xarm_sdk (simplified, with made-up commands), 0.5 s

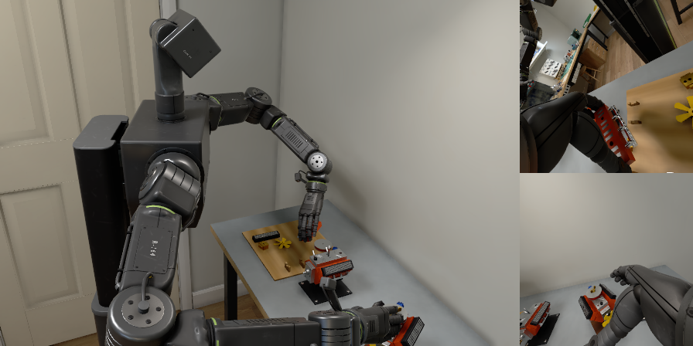R 449 -327 274, 1 81 -58, 100 -1 1, 81, tips 12 -21 97, 17 101 98, 3 101 98, -11 101 96, -23 96 79. L 422 185 123, 18 -8 -98, 52 85 3, 81, tips 12 13 102, 18 -93 103, 3 -92 104, -10 -86 102, -24 -85 88. Base. Camera 206 -1035 940, 4 89 -45, 100 -4 2
right.set_servo_cartesian([449.1, -327.1, 274.2, 179.2, -54.4, 89.9])
right.set_gripper_position(850)
right.move_thumb(12.5, -21.5, 97.0)
right.move_index(17.4, 100.7, 97.6)
right.move_middle(3.1, 100.8, 98.5)
right.move_ring(-10.6, 101.3, 95.5)
right.move_little(-23.3, 96.4, 79.3)
left.set_servo_cartesian([421.6, 185.0, 122.9, 178.5, 11.3, 148.1])
left.set_gripper_position(850)
left.move_thumb(12.1, 13.2, 101.6)
left.move_index(18.0, -92.7, 102.6)
left.move_middle(3.5, -91.7, 104.3)
left.move_ring(-10.4, -86.4, 101.9)
left.move_little(-23.6, -84.6, 87.6)
base.move(0.0, 0.0, 0.0)

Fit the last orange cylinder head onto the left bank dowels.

right.set_servo_cartesian([449.3, -326.8, 274.2, 179.2, -54.4, 89.9])
right.move_thumb(11.6, -20.8, 97.7)
right.move_index(17.3, 100.1, 97.8)
right.move_middle(3.2, 100.4, 99.1)
right.move_ring(-10.5, 101.0, 95.1)
right.move_little(-23.5, 97.6, 77.9)
left.set_servo_cartesian([427.1, 144.7, 133.4, 182.7, 33.8, 122.7])
left.set_gripper_position(817)
left.move_thumb(12.9, 4.2, 103.6)
left.move_index(17.0, -78.7, 106.6)
left.move_middle(3.5, -87.8, 105.0)
left.move_ring(-10.3, -86.9, 101.9)
left.move_little(-23.8, -85.6, 87.5)
